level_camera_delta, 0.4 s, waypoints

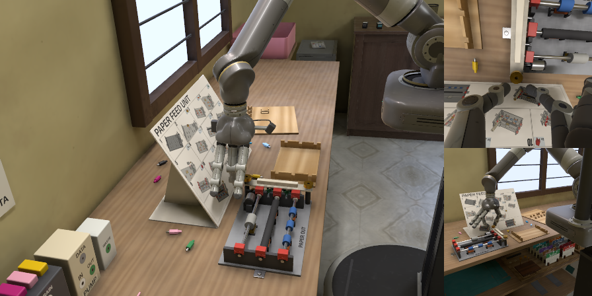R 8 603 1002, -1 100 -4, -26 -4 -97, 30, tips 0 -27 176, 30 125 157, 0 26 178, -30 124 157. Base. Camera 686, -3 46 89, 100 6 0

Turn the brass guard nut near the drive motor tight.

R540500500501501500499t500500501i500501499m500499500r500500500 B500500499
